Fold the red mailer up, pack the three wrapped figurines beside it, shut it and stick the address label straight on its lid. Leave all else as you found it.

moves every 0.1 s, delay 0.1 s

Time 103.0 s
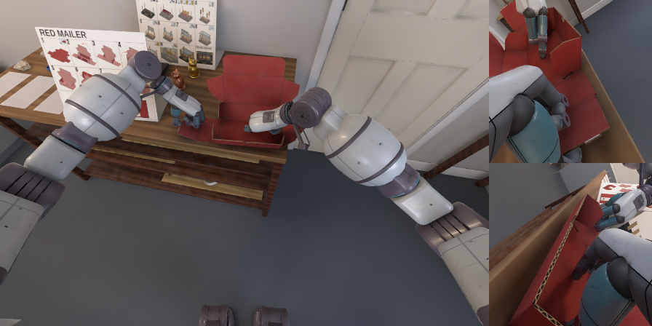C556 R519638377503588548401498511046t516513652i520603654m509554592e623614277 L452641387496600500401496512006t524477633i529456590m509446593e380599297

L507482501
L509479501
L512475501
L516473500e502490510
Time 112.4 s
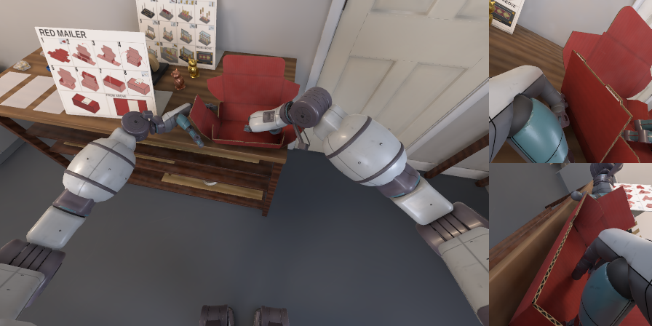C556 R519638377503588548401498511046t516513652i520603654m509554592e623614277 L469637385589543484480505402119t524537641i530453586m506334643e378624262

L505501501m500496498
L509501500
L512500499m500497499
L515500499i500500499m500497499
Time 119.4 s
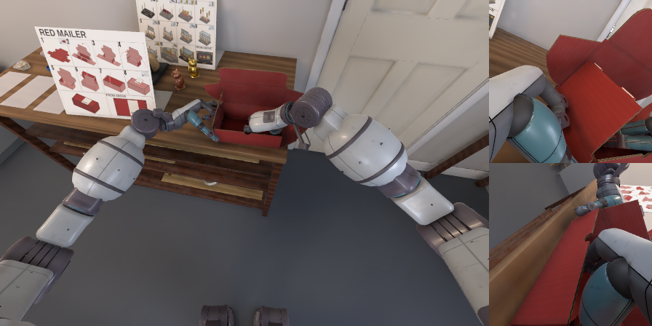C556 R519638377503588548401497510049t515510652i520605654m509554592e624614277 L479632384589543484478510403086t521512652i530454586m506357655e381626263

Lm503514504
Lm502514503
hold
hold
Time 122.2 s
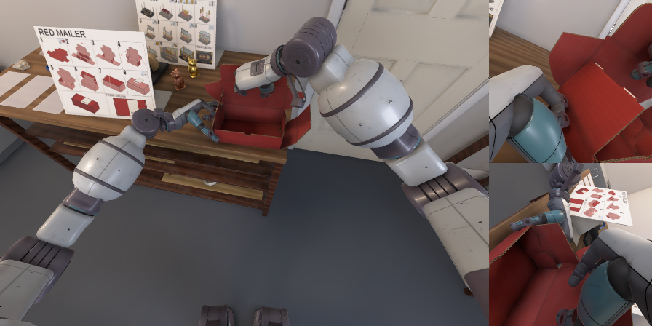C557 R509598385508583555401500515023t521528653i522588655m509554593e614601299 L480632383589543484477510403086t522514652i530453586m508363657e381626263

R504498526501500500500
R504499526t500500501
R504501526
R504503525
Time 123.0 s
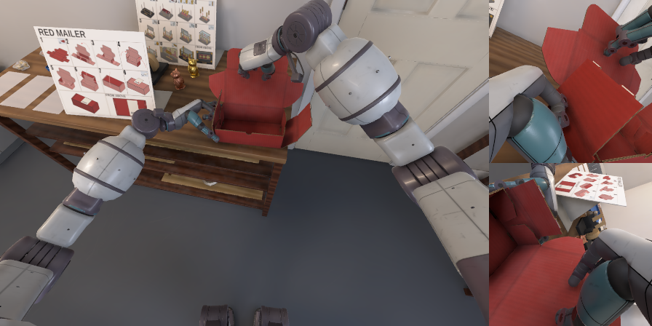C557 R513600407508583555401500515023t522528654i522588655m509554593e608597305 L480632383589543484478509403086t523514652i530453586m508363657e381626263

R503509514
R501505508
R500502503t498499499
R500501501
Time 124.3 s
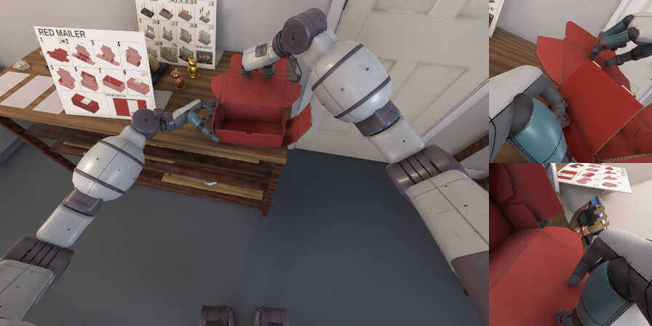C557 R514606414508583555401499515023t521527653i522589654m509554593e606598306 L480632383589543484478509403086t523514652i530453586m508363657e381626262

R498488483
R496485476
R496485473
R497488471
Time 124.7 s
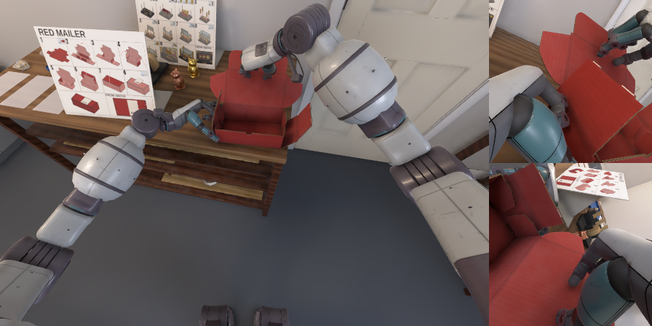C557 R513600406508583556401499515023t521527653i522588654m509554593e610598304 L480632383589543484478510403085t523514652i530453586m509364657e381626262

R499491469
R502492469499499500500
R508492470
R513492471498500501500 Lm500510502
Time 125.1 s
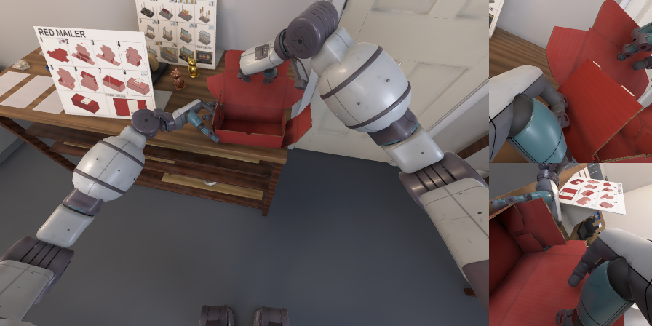C557 R513596393508583556401499514023t521527653i522588654m509554593e615599299 L480632383589543484478510403084t523514652i530453586m509365657e381626262

R522494474495500502500 Lt499494501m501511502
R531496479492499504500 Li500499499m501512502
R540499483487498507500
R547501486483497510500 Lm500510501
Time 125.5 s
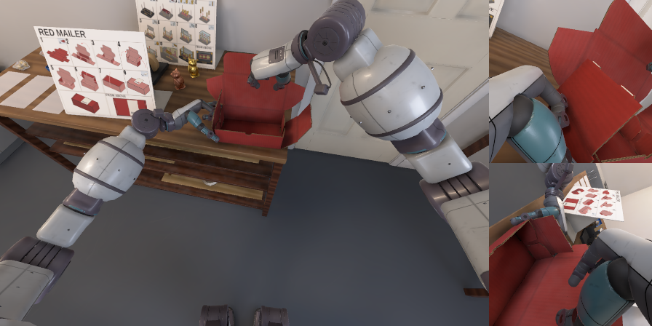C557 R524594382503587549401496513023t521527653i522588654m509554593e627597291 L480632383589543484478510403082t522513652i530453585m510368658e381626262

R551501488482497511500
R553503488481498511500
R553504489481498512500
R552507489482497512500
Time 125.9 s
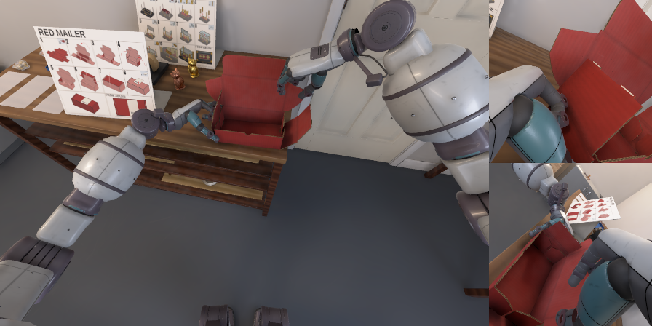C557 R545595374487596525402483512023t521527653i522588654m509554593e638595279 L480632383589543484478510403082t522513651i530452585m510370658e381626262

R549513490486497514500
R545521492490498515500
R539529494495499516500
R532531496499499516500
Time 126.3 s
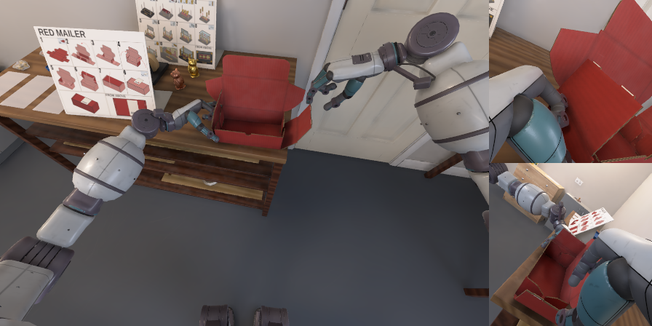C557 R564602369466594507407465513023t521527653i522588654m509554593e643600267 L480632383589543484478510403082t522513651i530452585m510370658e381626262

R522526498500500512500
R513517499500500508500
R506508500
hold
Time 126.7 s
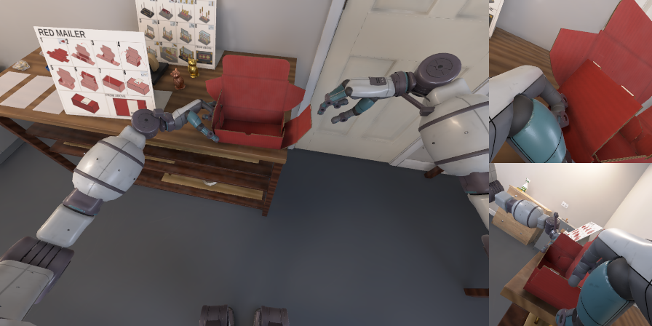C557 R572611368450586507415450512023t521527653i522588654m509554593e642606260 L480632383589543484478510403082t522513651i530452585m510370658e381626262

hold
hold
R499507499
R499516498500501500500
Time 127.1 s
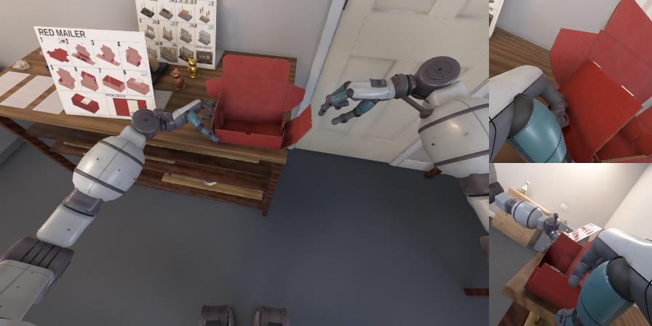C557 R572611368450587507414450512023t521527653i522588654m509554593e642606260 L480632383589543484478510403082t522513651i530452585m510370658e381626262

R498525496
R496529496500501501500
R490525498501501502500
R485515500501501504500
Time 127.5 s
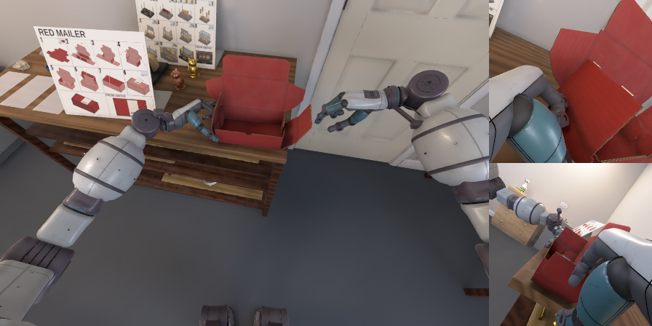C557 R570622367449586508415449514023t521527653i522588654m509554593e639611256 L480632383589543484478510403082t522513651i530452585m510370658e381626262

R480505502501501506500
R477500503501500508500
R476496504501500507500e488510504
R475493504501500505500
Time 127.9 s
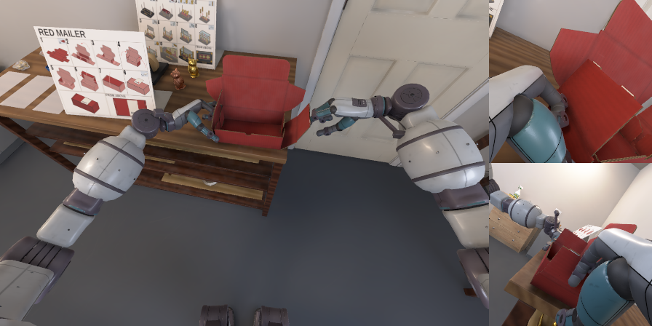C557 R561624368441581509421441513023t521527653i522588654m509554593e634617257 L480632383589543484478510403082t522514651i530452585m510370658e381626262

R475491504
R475492504
R475494504
R474496504i500501501
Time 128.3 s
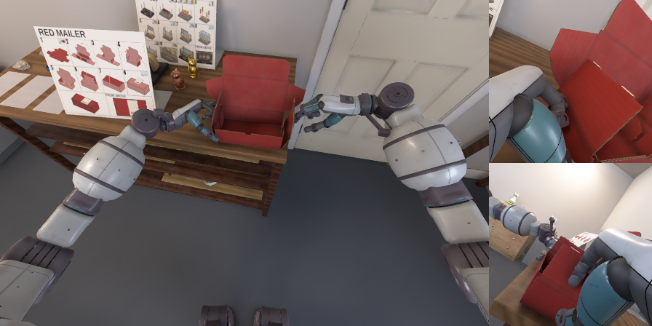C557 R550620370439579510422439513023t521527653i522587654m509554593e630619261 L480632383589543484478510403082t522514651i530452585m510370658e381626263

R473500504
R475503504500501499500
R478507504500500497500
R481509503500500495500i499503500
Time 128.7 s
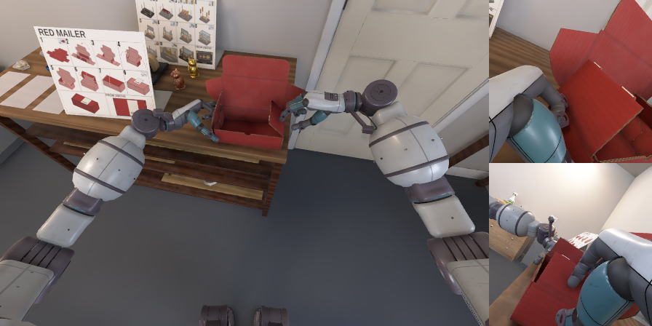C557 R539620371440580510421439513023t521527653i523587655m509554593e625620265 L480632383589543484477510403082t521514651i530452585m510370658e381626263

R486508502498500491500
R491506501498500487500
R494504501498500484500e510480517
R495504501497500483500
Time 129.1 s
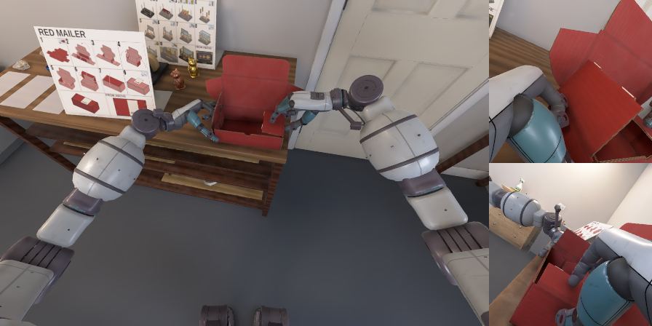C557 R534623372453588508413452514024t521527653i522589655m509554593e627615271 L480632383589543484478510403082t521514651i530452585m510370658e381626263

R495503502497501483500
R495504501498500483500t500501500
R495504501498500483500
R495505501497500483500i500499500
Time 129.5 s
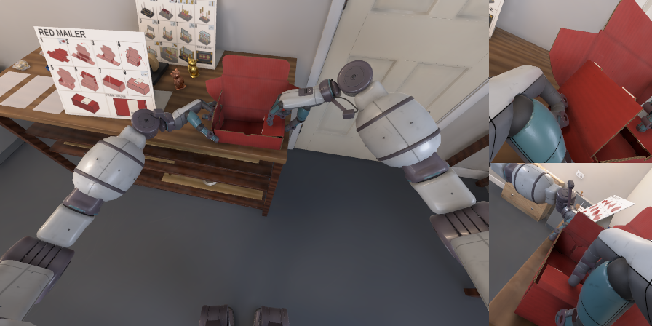C556 R533625372477597504404477516024t522527653i522589655m509554593e628607280 L480632383589543484478510403082t521514651i530452585m510370658e381626263

R495508501497500485500
R496511501498500487500t500502500
R497512501499500491500
R498510501
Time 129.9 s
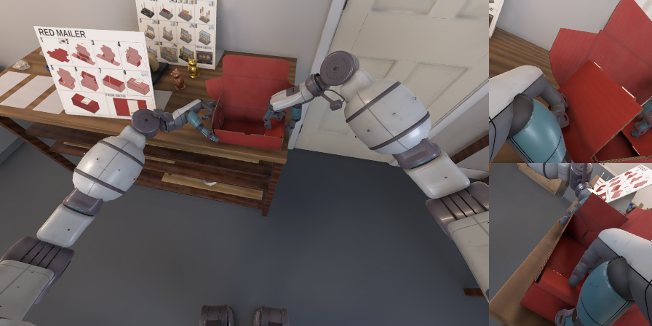C557 R532629373498600500401498516025t521526653i522589655m509554593e625604287 L480632383589543484478510403082t521514651i530452585m510370658e381626262

R499507500t500503500
R500503499500500500500
Rt500504500
Rt500504500i500499500
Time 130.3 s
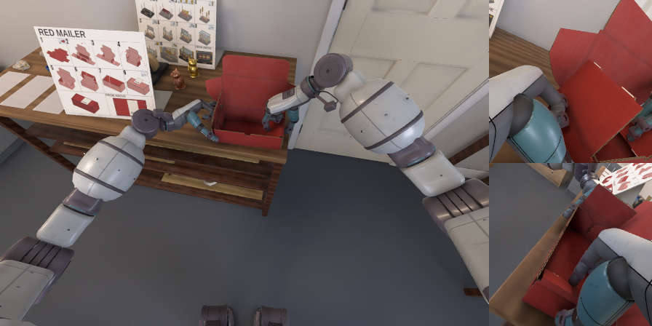C557 R532631373500600500401500516025t521526653i522589655m509554593e625604287 L480632383589543484478510403082t521514651i530452585m510370658e381626262

Rt500506499i500496499
R500502500t501515497i502486497m500500497
R501502499t502524494i503477494m500499496
R501501499t503527493i504477494
